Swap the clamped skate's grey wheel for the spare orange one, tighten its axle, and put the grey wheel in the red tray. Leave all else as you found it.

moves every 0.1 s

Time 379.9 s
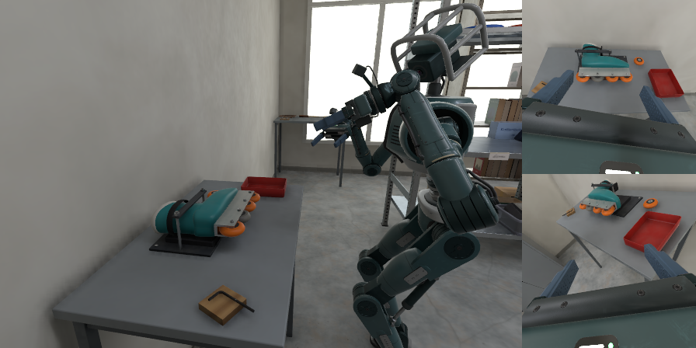C518 R562559534434541437436512576110e636597590 L537526432414546523532512594110e602558375

hold
B500501500
B501504502
B503509503
B504514505
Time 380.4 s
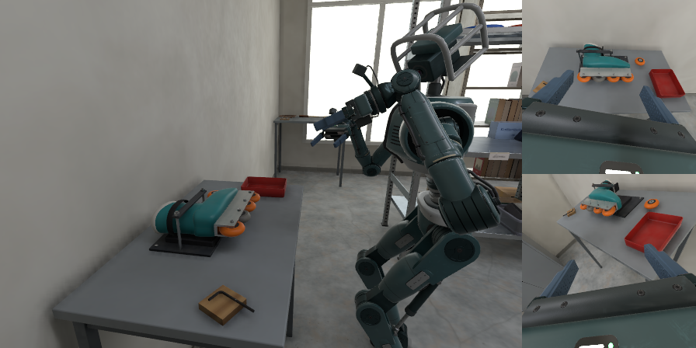C518 R561559532434541437436512575110e634597589 L536525430414546523532513594110e602558373

B505518506
B506522508
B507526509
B508529510
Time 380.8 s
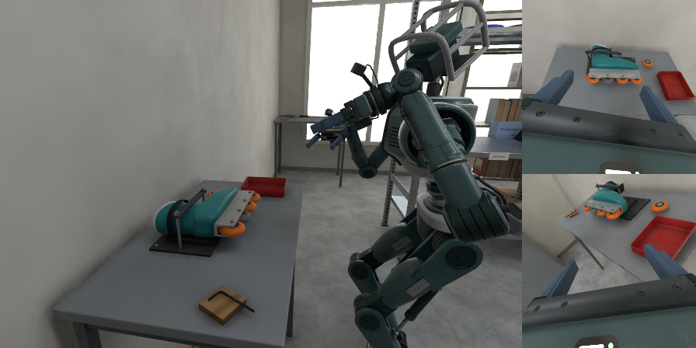C518 R555559522435541435434513574110e627597580 L532525419414546521529513595110e599558364

B509531511
B509533512
B510535512
B510537512
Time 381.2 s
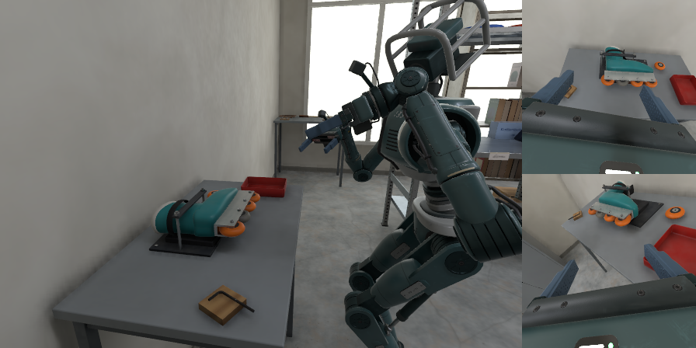C518 R545559506438541433431512572110e615597567 L527526402413546518526513596110e596558350

B510538513
B510537513
B510536513
B510536513
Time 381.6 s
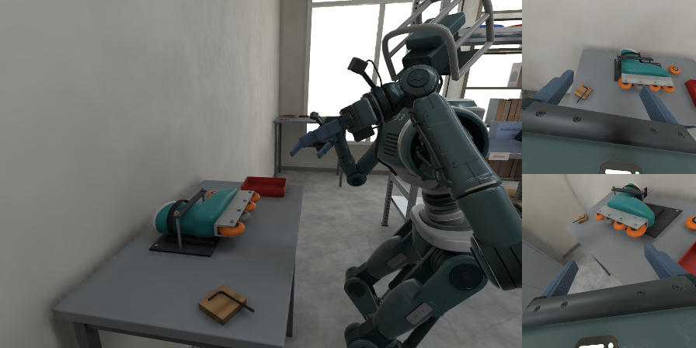C518 R536559488440541431429512569110e603597551 L521526383413546514522512597110e592558333

B510534512
B509532511
B508529510
B507526509
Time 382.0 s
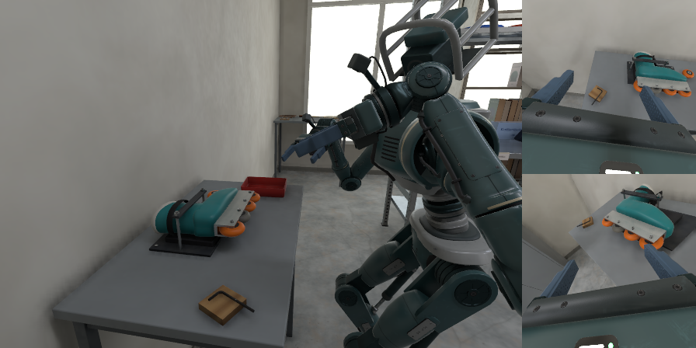C518 R528559471443541429426512566110e593597537 L517526366412546511519512597110e590558319

B506523508
B505519507
B504515505
B503510504
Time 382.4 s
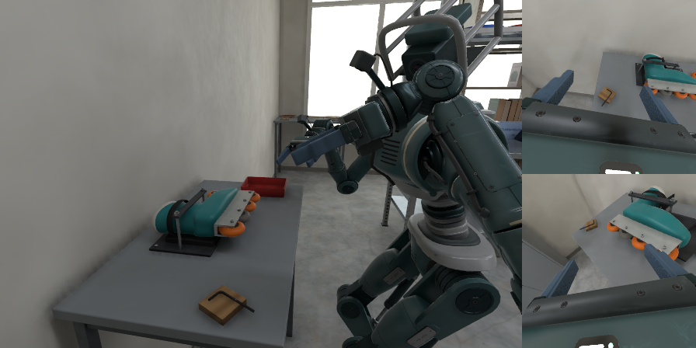C518 R523559461444541428425512565110e587597528 L515526356412546509517512598110e588558310

B502506502
hold
hold
hold
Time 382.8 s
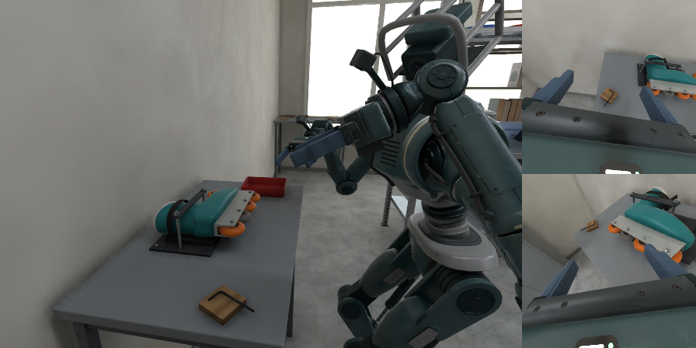C518 R523559459445541427425512565110e586597527 L514526354412546509516512598110e588558309

hold
hold
R500501500 L500501500
R500507500e500507500 L500507500e500507500
R500515500e499515500 L500515500e500515500
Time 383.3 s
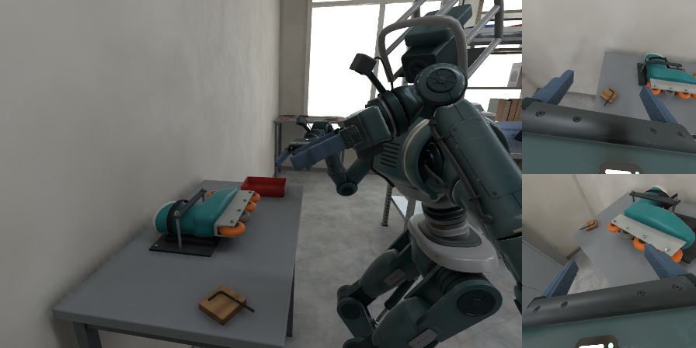C518 R523561459445541427425512565110e586598527 L514528354412546509516512598110e588559309

R500522500e501521500 L500522500e500522500
R500525500e504523500 L500525500e502526501
R500525500e504523500 L500525500e502525501
R500523500e502522500 L500523500e501523501
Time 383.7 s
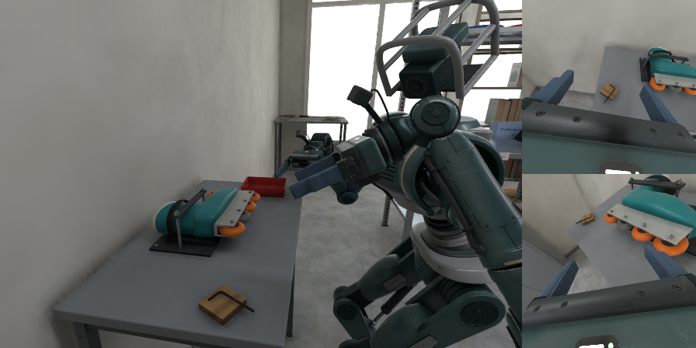C518 R523572459445541427425512565110e588608527 L514539354412546509516512598110e589570309

R500520500e499520500 L500520500e499521500
R500515500e495518500 L500515500e498515498
R500508500e493512500 L500508500e497507498
hold
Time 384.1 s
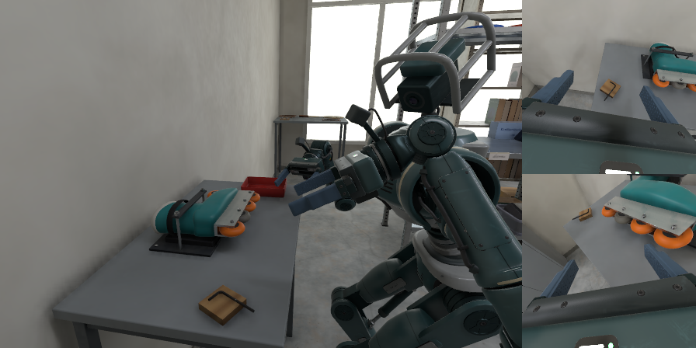C518 R523577459445541427425512565110e586616527 L514544354412546509516512598110e588576309

hold
R500500500
hold
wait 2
L499501502
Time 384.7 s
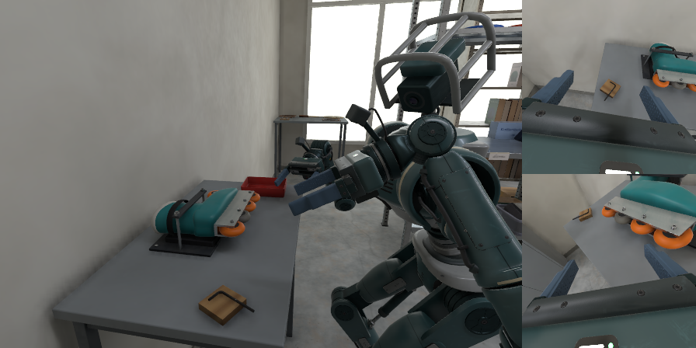C518 R523577459445541427425512564110e586616527 L514544354412546509516512598110e588576309

L497502504499501499500
L496504505498502498500e495498500
L495506506498503498500e492501502
L493506508497504498500e492498501
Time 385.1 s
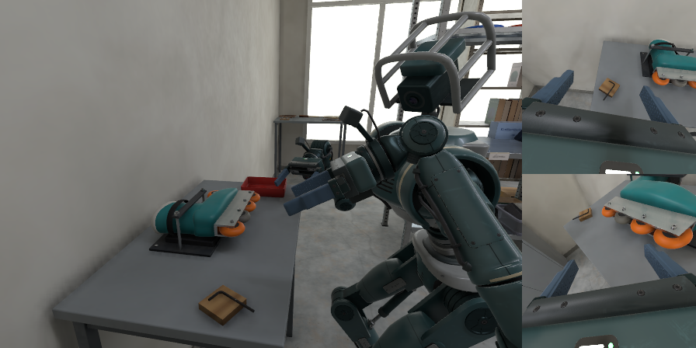C518 R523577459445541427425512565110e586616527 L513546356413549510519514597110e586576309

L492508510496504497500e491495500
L492509512496504496500e490494499
L492511512495505496500e489494501
L491512512494505496500e490494500
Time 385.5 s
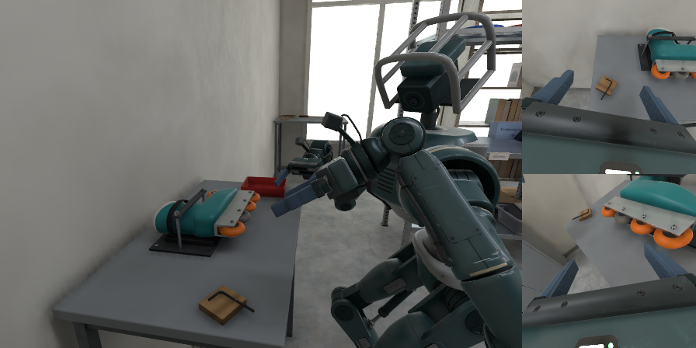C518 R523577459445541427425512565110e586616527 L509550361417554513527519594110e582573309

L491513512494505496500e489493501
L491514512493505495500e489491500
L492516511492504495500e490490500
L493517509492504495500e491489501
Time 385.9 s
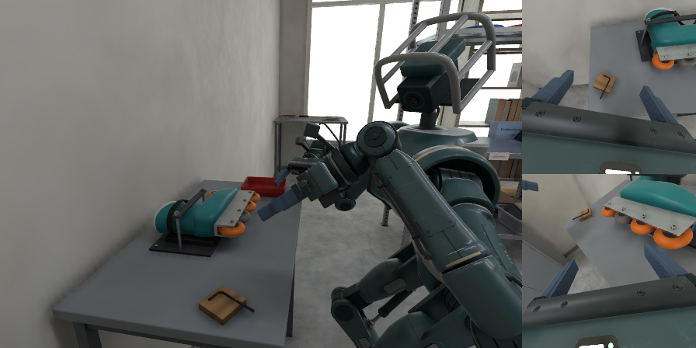C518 R523577459445541427425512565110e586616527 L505556366422561512535527590110e577569309

L493518507491504494500e492490499
L493518505491504494500e492489500
L494519503491503494500e493490500
L496520500491502495500e497490499
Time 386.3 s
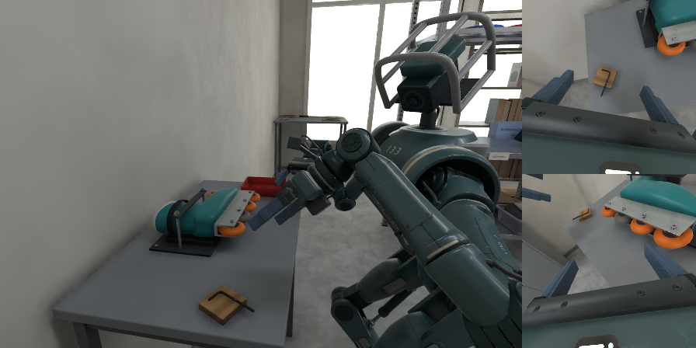C518 R523577459445541427425512565110e586616527 L502564369428569507543536583110e574564309

L497519497490502495500e498489499
L497519495491501494500e498488499
L497519493491500494500e498489499
L499518492492500495500e501489499
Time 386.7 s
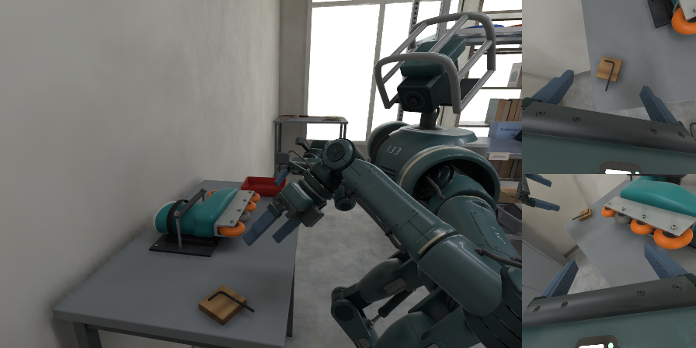C518 R523577459445541427425512565110e586616527 L501573367434575498547543577110e573559308

L500517491493500495500e501493499
L501516490493500495500e501493499
L501514490493500495500e502493498
L501512490495500496500
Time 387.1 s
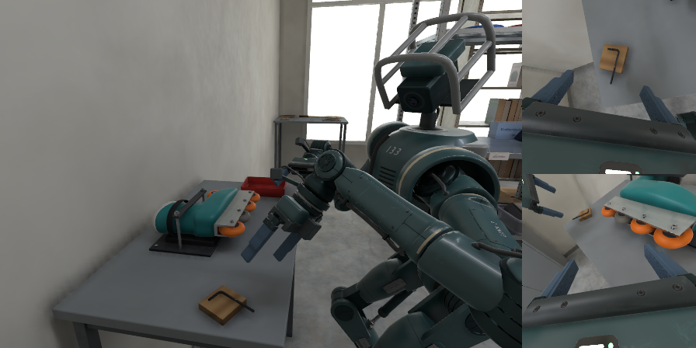C518 R523577459445541427425513564110e586616527 L501580363440579490551548572110e574556308

L501511490496499497500
L502510492496499497500
L502508494497499498500
L501505496498500498500
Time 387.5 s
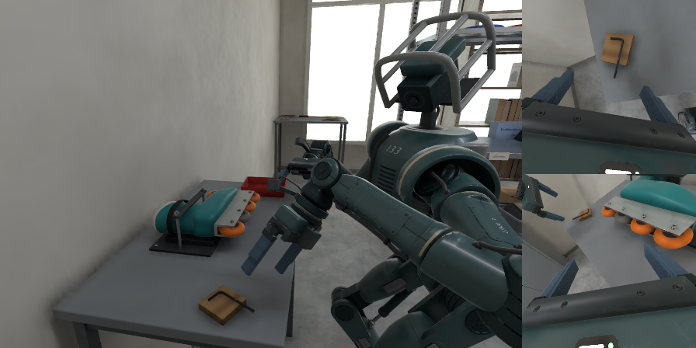C518 R523577459445541427425512565110e586616527 L501584359443581484552550570110e575555307

L501503497e500496499
Le501496500
hold
hold
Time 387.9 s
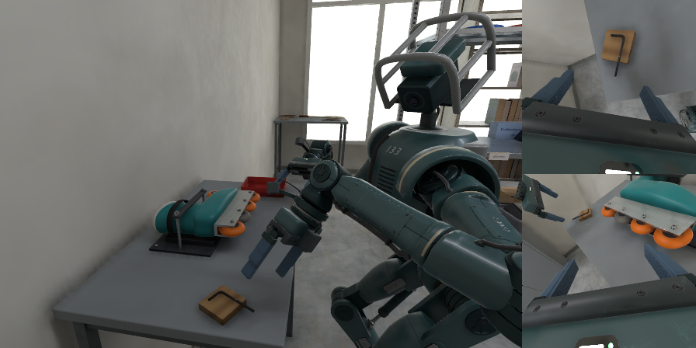C518 R523577459445541427425512565110e586616527 L502585358444581484553550569110e576554307

R495499500502500499460 L500504500500500500460
R489499501506500497460 L500509500499500500460
R479498503511499494460 L500513500499500500460
R471497505515499492460 L500514501500500500460
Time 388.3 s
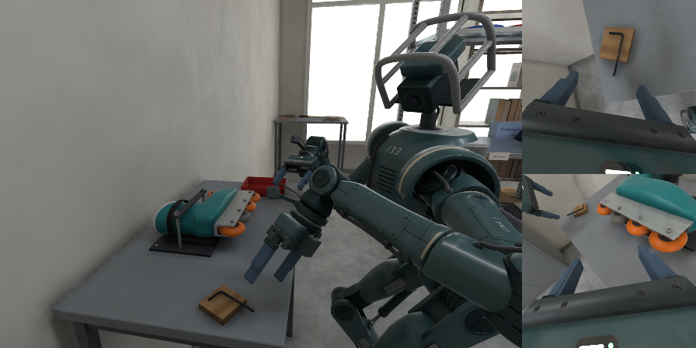C518 R518577460447550431425510565087e577611528 L502588358444581483553550569091e576554307

R464495503518499491460 L500513501500500500460
R461495497519498490460 L500510500500500500460
R463495484517498491460 L500506500500500500460
R468495473514499493466e461455480 L500502500500500500460
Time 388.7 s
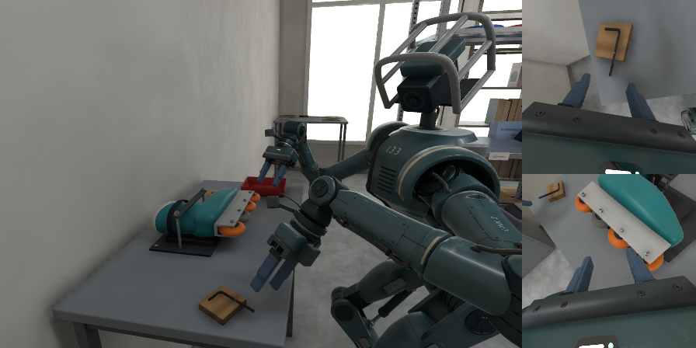C518 R501575458458573446424504565051e556592524 L502592358444581483552550569055e576554307

R475497468511499495500 L500500500500500500460
R481498469507500497500 L500500500500500500468
R487499476504500498500 L500500500
R492499484502500499500
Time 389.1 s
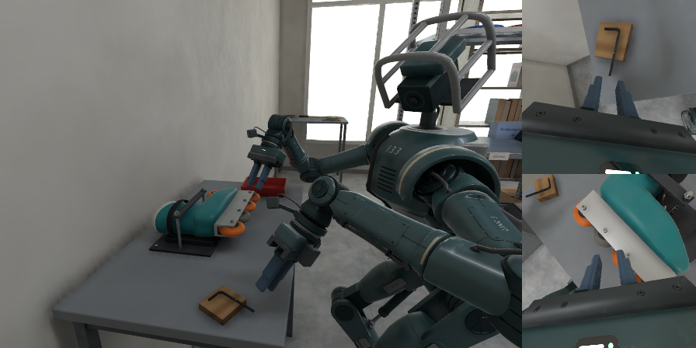C518 R492574445463582456423500564026e545579514 L502593358444581483553550569019e576554307

hold
R499500498
hold
hold
L498502500
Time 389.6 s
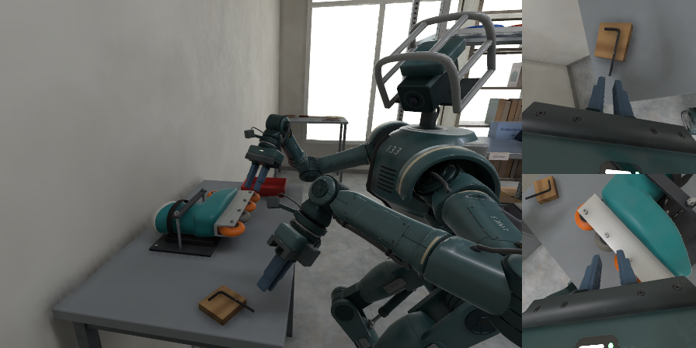C518 R491574443463582456423500564026e545578512 L502592359444581483553550569014e576554307

L496504500
L494509500
L491512500
L489515499501500500500
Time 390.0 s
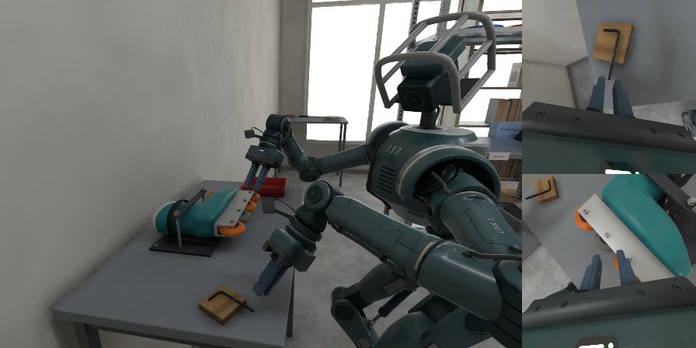C518 R492574443463582456423500564026e545578512 L499596358444581483552550569014e574556308

L488517499
L489515499
L490513499
L492512498
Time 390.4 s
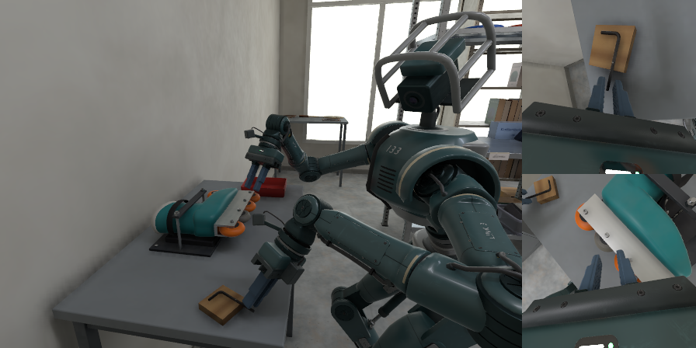C518 R492574443463582456423500564026e545578512 L494603358445582484553550569014e572560309

L494509498
L496506499
L498503500
L499501500
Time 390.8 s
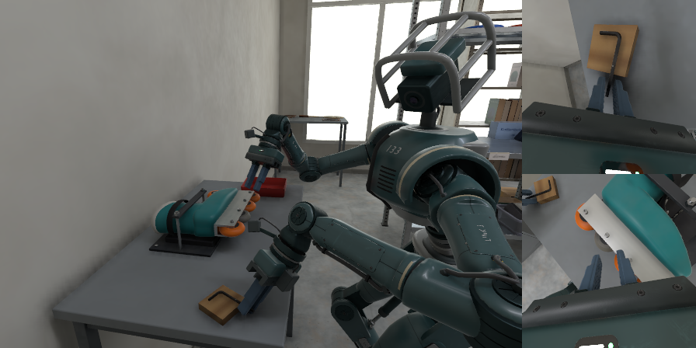C518 R492574443463582456423500564026e545578512 L492605357444582484552550569014e572561309

L499501500500499500486
hold
hold
hold
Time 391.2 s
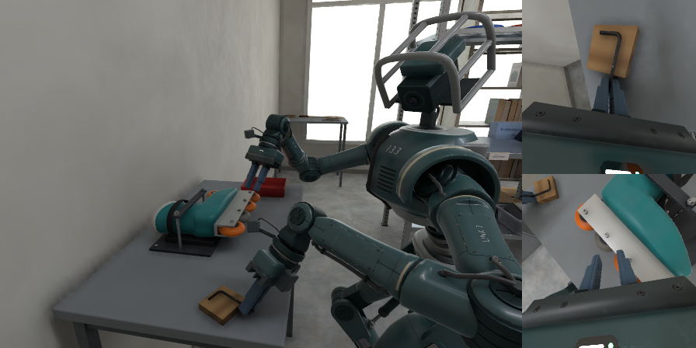C518 R492574443463582456423500564026e545578512 L492606357445582483552550570004e571562309

hold
L500498500
L500494500
L500488500
L500483500
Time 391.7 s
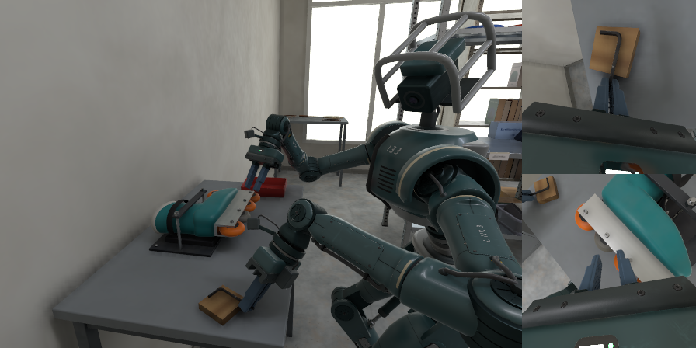C518 R491574443463582456423500564026e545578512 L492603357445582483552550570004e571561309

L500480500
L500481500
L500488500
hold
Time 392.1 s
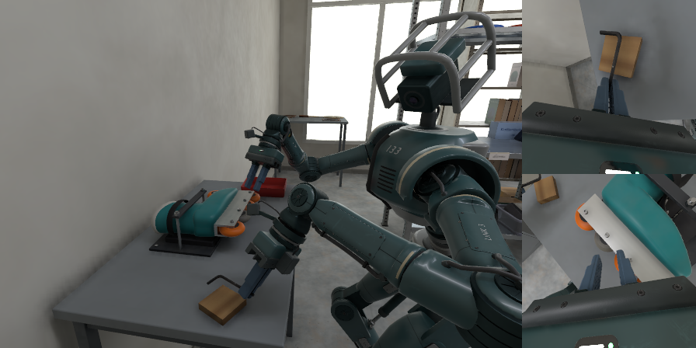C518 R492574443463582456423500564026e545578512 L492596357445582483552550570004e570560309

hold
L500500500
L500500501
L500499504502501498500
L500497509504502494500
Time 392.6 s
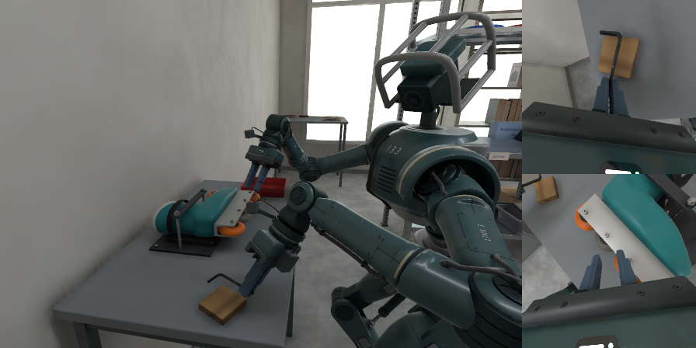C518 R492574443463582456423500564026e545578512 L492595359446583485554547570004e570561310

L499493518508504489500
L499489526511505485500e473511514
L499486532513506481500
L499482536515508478500
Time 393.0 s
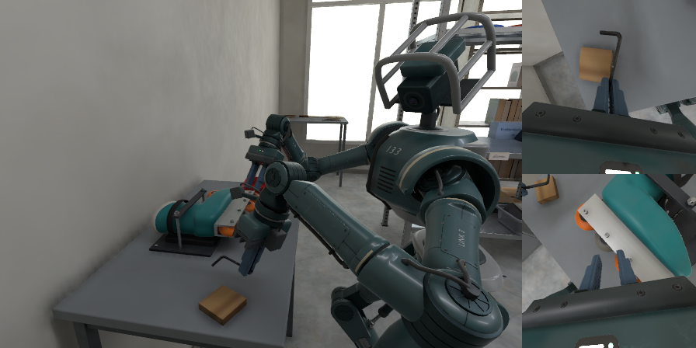C518 R492574443463582456423500564026e545579512 L492590371468595504568520571004e559566316

L499478538516508478500e460504529
L500476538516508478500e465491526
L500476538516508478500e470482523
L499476537517508478500e473480523
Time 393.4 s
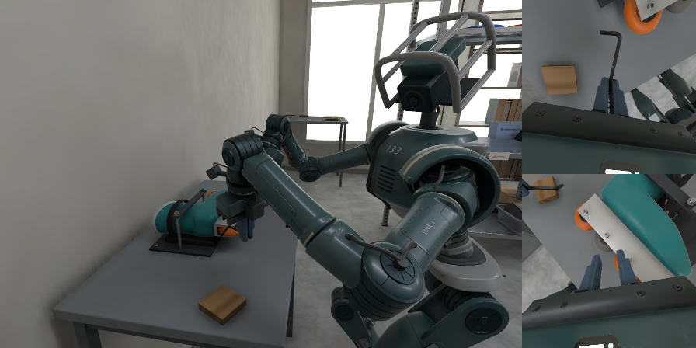C518 R492574443463582456423500564026e545578512 L491579387504595530576478561004e543563327

L499478537517508478500e475480524
L499481536517508478500e477480525
L499486536517507478500e479483526
L499491535517507478500e481494529
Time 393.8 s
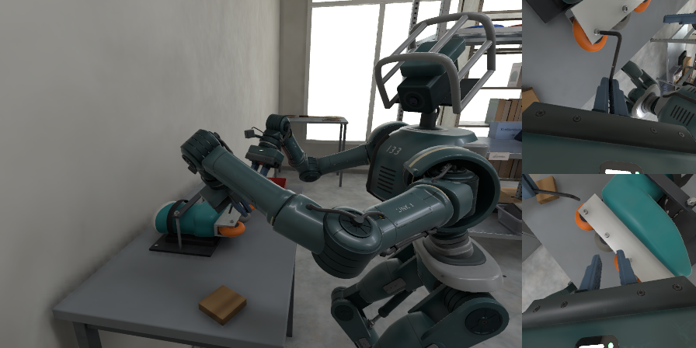C518 R492574443463582456423500564026e545578512 L491572403538578550568440542004e532555339

L498497534517507479500e481504533
L498503532516506480500e483514535
L498507526513505484500e487515531
L499510519509504488500
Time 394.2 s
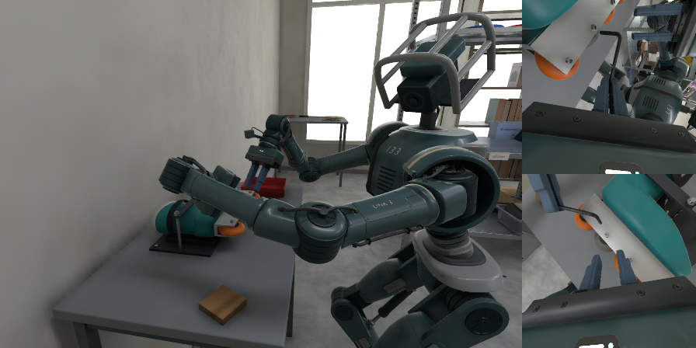C518 R491574443463582456423500564026e545579512 L490573416561552559551417521004e525559353

L500508511505502493500
L500506505502501497500
L499503501
L500501500500500500500
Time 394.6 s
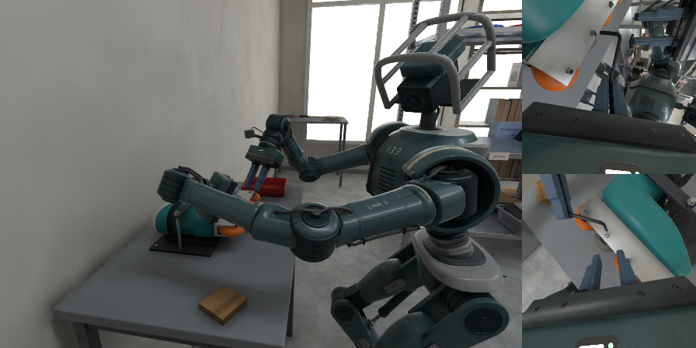C518 R492574443463582456423500564026e545579512 L490576418565547560547414517004e524561357

hold
L500500500
hold
L500502500
L501503501500501499500
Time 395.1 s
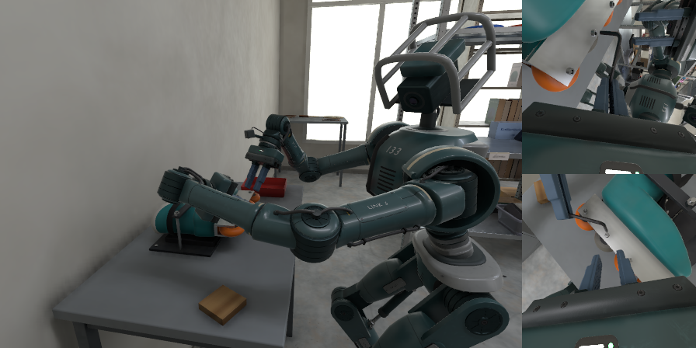C518 R492574443463582456423500564026e545579512 L490576418565547560547414517004e524561357

L501505501500501498500
L501506501
L501506500
L501505500499500500500
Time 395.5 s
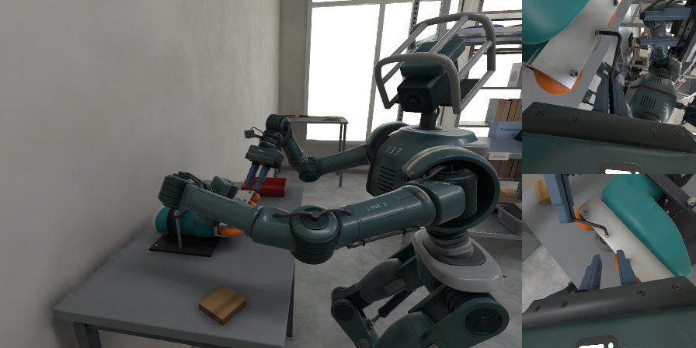C518 R492574443463582456423500564026e545579512 L490578418566546559546413517004e524562358

L500504500
L500503500
L500503500
hold
hold
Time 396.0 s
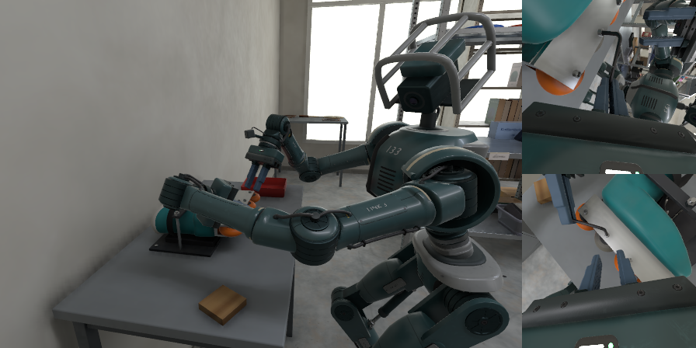C518 R492574443463582456423500564026e545579512 L491579418566546559546413517004e524563358

L500501501500499500500
L502501501500497500500
L504500502500493500500
L505500504499490500500
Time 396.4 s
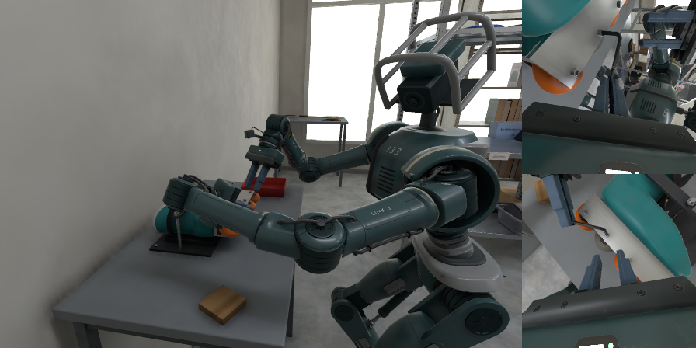C518 R492574443463582456423500564026e545579512 L492579419561546564545413520004e525564354

L506501504499488500500
R500500500 L506501505500486500500
L507501506500486499500
L507501507500486499500
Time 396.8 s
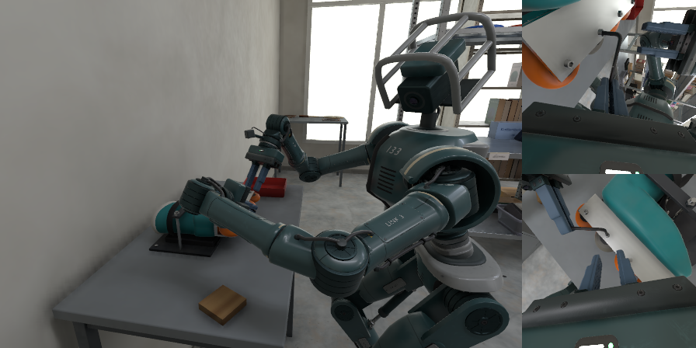C518 R492574443463582456423500564026e545579512 L495579421548547575540413529004e531567343

L507501507499486499500
L506501507499486500500
L506501507499486500500
R500500500 L505501508500486499500
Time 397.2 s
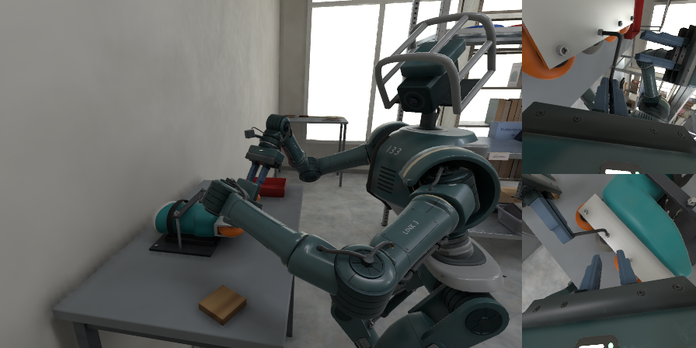C518 R492574443463582456423500564026e545579512 L497579424530547583533413537004e538568334

L505501508500486499500
L504501508499487500500
L503501507499488500500
L502501506500490499500
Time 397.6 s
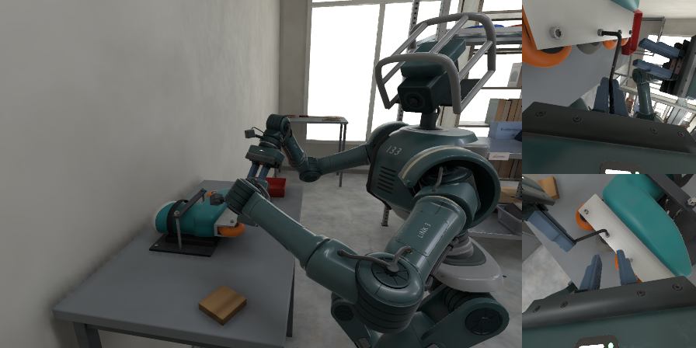C518 R492574443463582456423500564026e545579512 L499579427513547587525413543004e544567327

L501501505500493499500
L501501503499495500500
hold
hold
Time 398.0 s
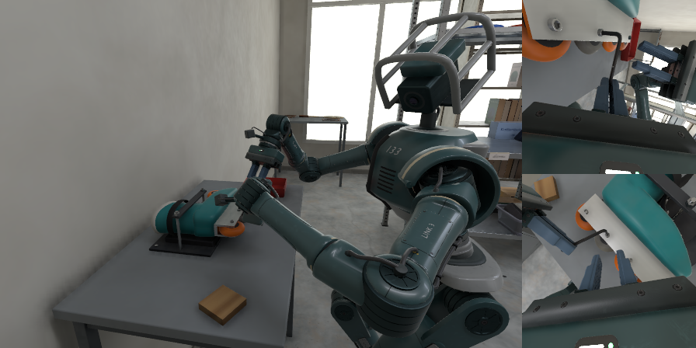C518 R492574443463582456423500564026e545579512 L500579428508547588522413545004e546567325

L499501500
hold
R500500500500500500537
R504497497501506499500e498493500 L499501499500502499500
R511494492502513497500e495484501 L499501498500503499500
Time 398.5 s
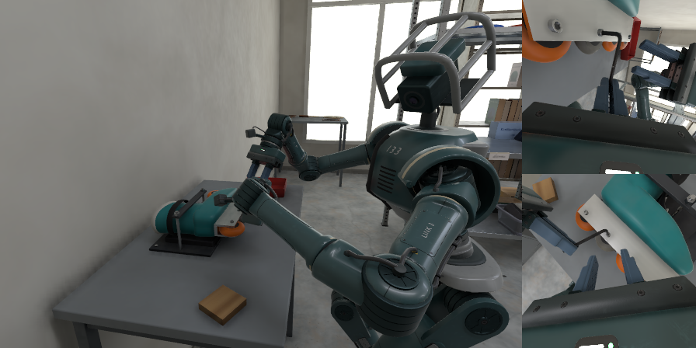C518 R493573442462583459427500569043e544577512 L500579428509547588522413544004e546567325

R520492485502523495500e491472499 L498500498500504499500
R528494481503532494500e488459494 L498500497499506499500
R533501479503538495500e488455487 L498499498499505500500
R534510480502540497500e490456479 L499499499500503500500
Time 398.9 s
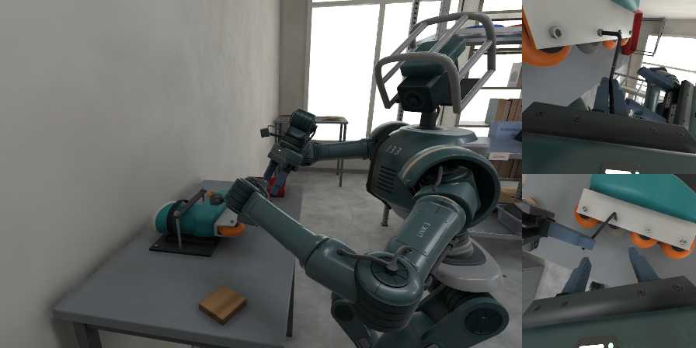C518 R506573434454587484468501595063e540562510 L499579427515547587525413543004e544567327

R535520480501538500500e493465474 L500497499e498497501
R532526483500535502500e496473470 L500494500e499494500
R525523487500526502500e498481474 L500491499500500501500
R516516492500516501500e500487482 L499491496498500502500
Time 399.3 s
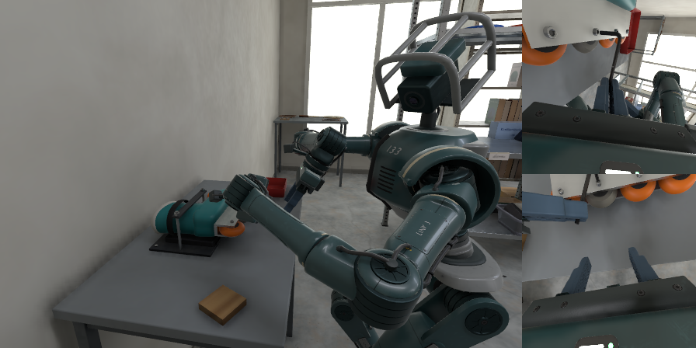C518 R518582427450586507512499599063e538549498 L499576426516547587526413543004e543566327

R507508496499508500500e500493491 L498492487494499506500e504491494
L497496477490498510500
L496501466484498516500
L495509457480498519500
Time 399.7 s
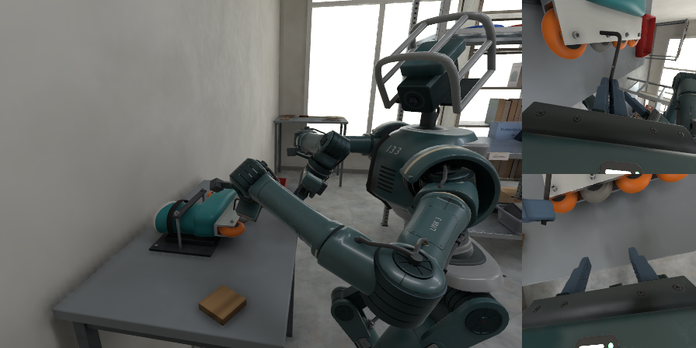C518 R519584427451587508517500599063e538547496 L497576414503565576539429559004e547561323

R500500500500500500500 L494510453478498519500
L495512452477499519500
L495514451475500518500
L495516451475500517500
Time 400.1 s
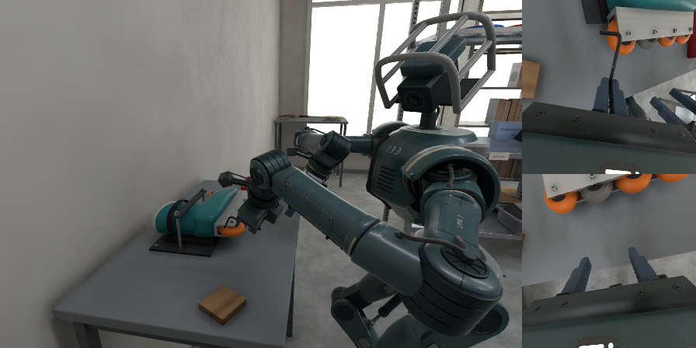C518 R520584427451587509517500599063e538548496 L495582393481585549554468578004e556555316

L494518451475501516500
L495519451474501515500
L495521450473501513500
L495522451473501512500
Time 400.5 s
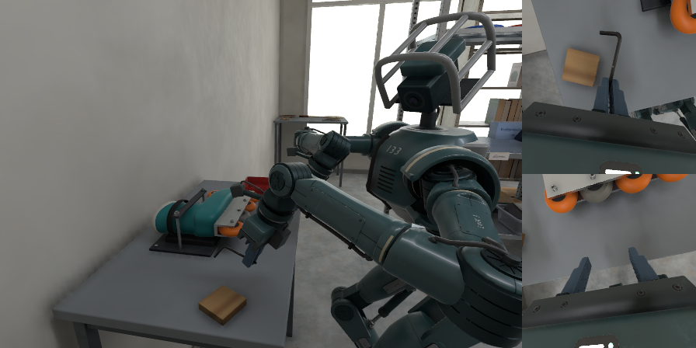C518 R520584427451587508517500599063e538548496 L493590371462591514558512581004e565554311

L496522456475501510500
L497520464479500508500
L498515477486500505500
L499509489493500502500
